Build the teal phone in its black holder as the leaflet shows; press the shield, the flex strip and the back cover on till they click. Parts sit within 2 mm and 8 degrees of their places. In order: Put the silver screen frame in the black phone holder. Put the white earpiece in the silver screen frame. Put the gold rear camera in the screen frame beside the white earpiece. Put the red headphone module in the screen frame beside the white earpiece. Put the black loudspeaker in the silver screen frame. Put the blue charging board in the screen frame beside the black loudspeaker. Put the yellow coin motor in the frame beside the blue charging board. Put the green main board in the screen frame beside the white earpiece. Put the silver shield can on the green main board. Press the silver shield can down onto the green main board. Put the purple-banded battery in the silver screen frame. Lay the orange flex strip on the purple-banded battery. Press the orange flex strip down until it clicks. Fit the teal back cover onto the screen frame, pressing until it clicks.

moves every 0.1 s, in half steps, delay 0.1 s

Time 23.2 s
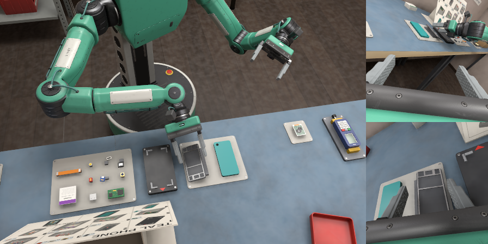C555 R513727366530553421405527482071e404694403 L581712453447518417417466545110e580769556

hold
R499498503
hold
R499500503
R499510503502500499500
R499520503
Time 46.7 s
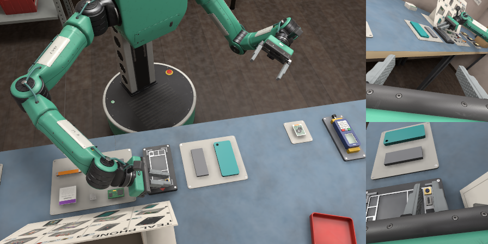C555 R494731349582555515517501401019e384695408 L581712453447518417417466545110e580769556

R474466504
R453470505
R430478504
R415490505
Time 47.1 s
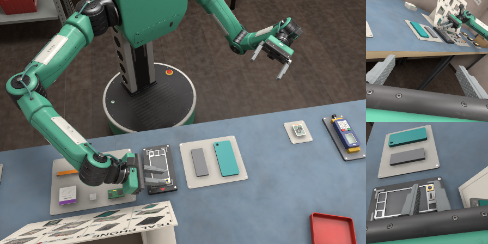C555 R488726350582555515517501401025e379693409 L581712453447518417417466545110e580769556

R409498505
R409498505
R411498504
R409498505e454496528
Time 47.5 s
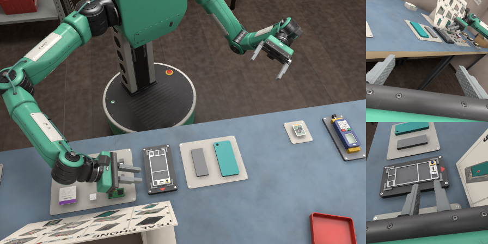C555 R470724350582555515517501401025e367694415 L581712453447518417417466545110e580769556

R409498505
R411496504
R411500504
R413500505
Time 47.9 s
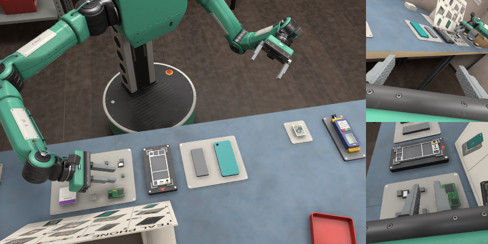C555 R450724350582555515517501401025e357693422 L581712453447518417417466545110e580768556

R430502506
R451506504
R473510502
R488510502
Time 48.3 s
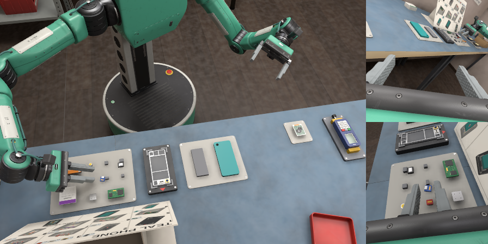C555 R435725351582555515517501401025e351693427 L581712453447518417417466545110e580768556

R497504503
R499498503498500501500
hold
hold
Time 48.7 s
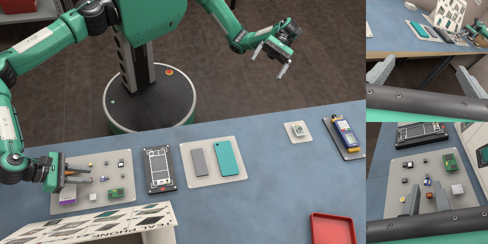C555 R433727351582555515517501401025e350694427 L581712452447518417417466545110e580768556

hold
hold
hold
R503496503
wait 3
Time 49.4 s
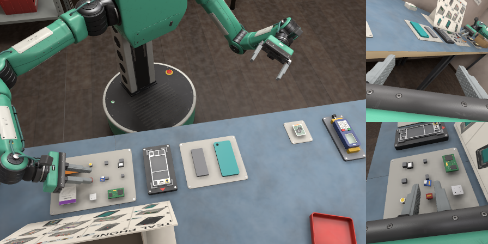C555 R434727351582555515517501401025e350694427 L581712453447518417417466545110e580768556

R499508503
R499518503500502500500
R499520503
R501514502500500500494
R501508502
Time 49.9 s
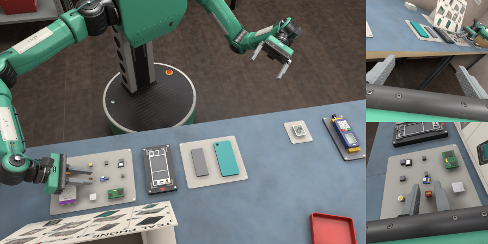C555 R433730351582555514516501401025e350694428 L581712453447518417417466545110e580768556

hold
hold
R501498504500500500494
hold
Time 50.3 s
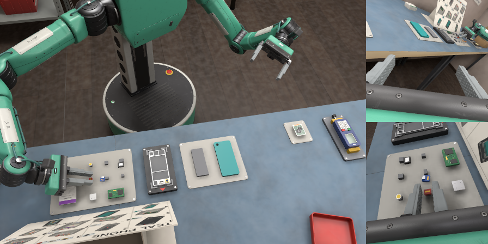C555 R433732351582555514517501401019e350694427 L581712453447518417417466545110e580768556

R501498502500500500496
hold
R501498502500500500496
hold
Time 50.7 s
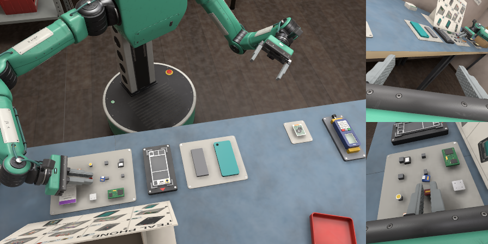C555 R433732351582555514516501401012e350694427 L581712453447518417417466545110e580768556

R499500503500500500504
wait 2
R501488504
R505476503
R521464501
R542460501
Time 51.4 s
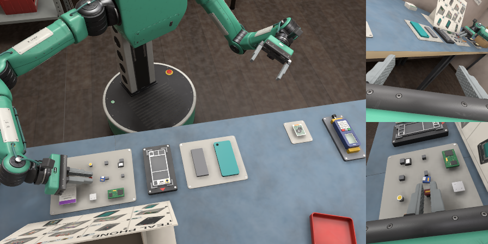C555 R434730351582555515516501401012e350694427 L581712452447518417417466545110e580768556

R569472498
R587486496e541494465 Le501500497
R598494497
R598496497
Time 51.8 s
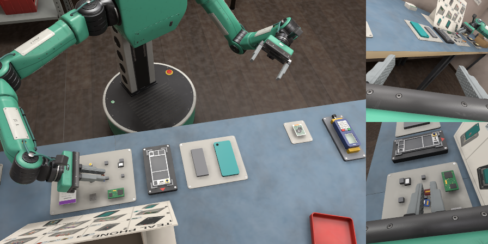C555 R447725350582555515517502401012e356693423 L581712453447518417417466545110e580768556

R598498497
R598498497
R598498497
R594500496
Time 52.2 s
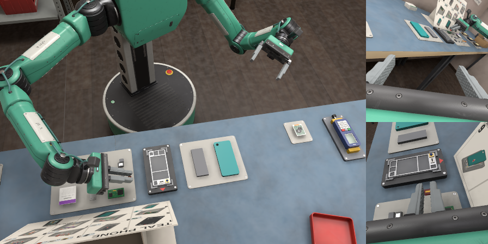C555 R468725349582555515517502401012e367693415 L581712452447518417417466545110e580768556

R573506497498498501500e554496472
R548512499
R523512501
R509512503
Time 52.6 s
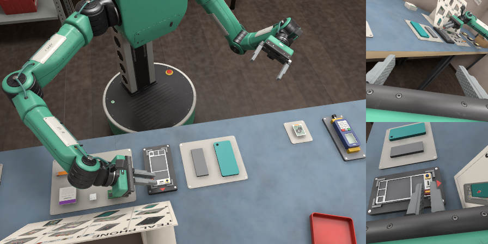C555 R484726348582556515518501402012e378693410 L581712452447518417417466545110e580769556

R501508502
R501504502
hold
hold
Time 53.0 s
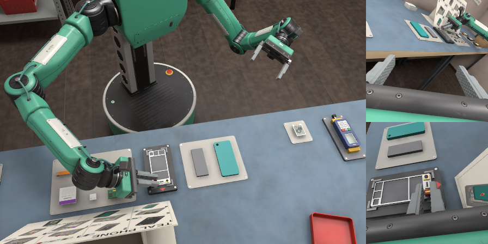C555 R485729348582556515518501402012e379694409 L581712453447518417417466545110e580769556

hold
hold
R499498503
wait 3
R501498504
R499500504
R499502504
R499502503
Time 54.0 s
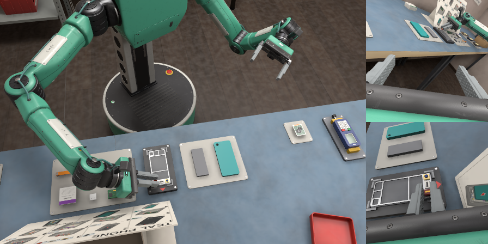C555 R485729348582556515518501402012e379694409 L581712453447518417417466545110e580769556

R501504502
R501504502
hold
hold
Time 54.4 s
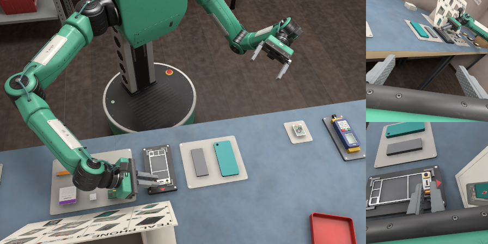C555 R485731348582556515518501402012e379695409 L581712453447518417417466545110e580769556

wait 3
R501498504500500500510
R501498504500500500507
hold
hold
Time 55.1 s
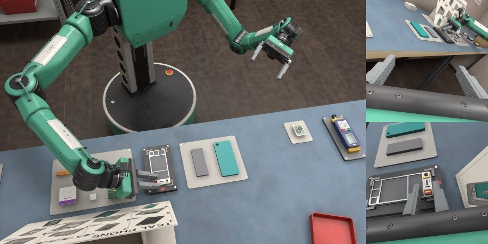C555 R485731348582556515518501402019e379695409 L581712453447518417417466545110e580769556

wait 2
R497486503500504500500
R495476504500512500512
R488472508500524500500
R483474512500534500500
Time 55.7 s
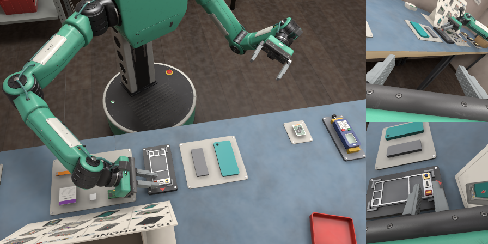C555 R484729348582556512514501401031e376694410 L581712452447518417417466545110e580769556

R477478514498538501500
R473486515498538501500
R471494516501540502500
R471496516501540502500
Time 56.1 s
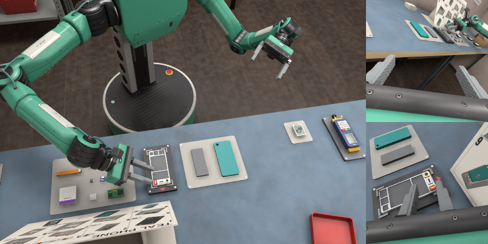C555 R480725350582556490487500401031e364691417 L581712453447518417417466545110e580769556

R471496516500540500500
R471496516500540500500
R471498516500540500500
R471498516500538500500
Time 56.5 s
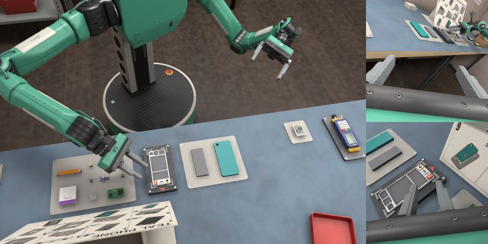C555 R474725354575557467459501409031e355689423 L581712453447518417417466545110e580769556

R470498516500540500500
R470496516500540500500
R471496516500540500500
R471498516500540500500
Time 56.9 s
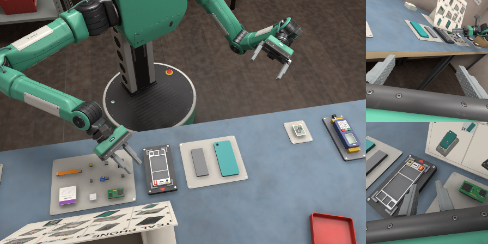C555 R468725357563557447435501424031e350690428 L581712453447518417417466545110e580769556

R470498516500540500500
R470496516500540500500
R470498516500540500500e512494492
R472504518500540500500e516492486
